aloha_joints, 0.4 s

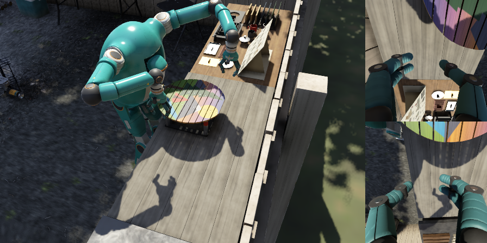R joints 77 88 -55 131 99 -88 51, 344 -273 989, 1 1 -100, 98 20 1, 50, tips 0 -34 145, 12 33 147, -12 33 147. L joints 102 69 -86 98 -77 82 -120, 489 239 985, -1 0 -100, -98 -19 1, 50, tips 0 34 146, 12 -33 147, -12 -32 147. Torso joints 470. Base. Camera 1133 -1282 2134, -39 61 -69, 85 52 -2
[1.786, 1.198, -1.507, 1.710, -1.351, 1.433, -2.090, 0.39, 0.000, 0.034, 0.146, 0.012, -0.033, 0.147, -0.012, -0.032, 0.147, 1.335, 1.537, -0.964, 2.295, 1.735, -1.542, 0.892, 0.40, 0.000, -0.034, 0.145, 0.012, 0.033, 0.147, -0.012, 0.033, 0.147, 0.470, 0.000, 0.000, 0.000]

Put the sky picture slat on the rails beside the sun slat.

done
